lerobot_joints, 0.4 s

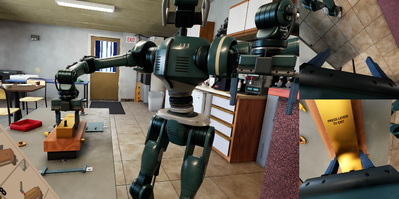R joints 72 51 -86 96 78 -82 -7, 472 -264 109, -1 0 -100, -78 62 0, 57. L joints 7 101 2 122 104 -92 32, 327 392 301, 0 0 -100, 0 100 0, 110. Torso joints 456. Base. Camera 843 443 373, -78 -60 -17, -61 79 7
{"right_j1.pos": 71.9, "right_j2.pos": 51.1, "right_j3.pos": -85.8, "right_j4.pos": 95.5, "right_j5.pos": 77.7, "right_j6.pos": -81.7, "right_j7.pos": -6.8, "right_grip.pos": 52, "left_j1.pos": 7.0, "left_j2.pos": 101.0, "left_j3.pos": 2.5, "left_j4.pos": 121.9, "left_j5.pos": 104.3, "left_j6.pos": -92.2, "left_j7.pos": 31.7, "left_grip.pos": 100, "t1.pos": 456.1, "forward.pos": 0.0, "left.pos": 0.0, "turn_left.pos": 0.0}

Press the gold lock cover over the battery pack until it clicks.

{"right_j1.pos": 70.5, "right_j2.pos": 50.6, "right_j3.pos": -86.2, "right_j4.pos": 94.3, "right_j5.pos": 76.8, "right_j6.pos": -80.4, "right_j7.pos": -7.1, "right_grip.pos": 43, "left_j1.pos": 5.1, "left_j2.pos": 101.7, "left_j3.pos": 3.9, "left_j4.pos": 121.6, "left_j5.pos": 104.7, "left_j6.pos": -91.6, "left_j7.pos": 31.6, "left_grip.pos": 100, "t1.pos": 455.5, "forward.pos": -0.1, "left.pos": 0.1, "turn_left.pos": 0.0}
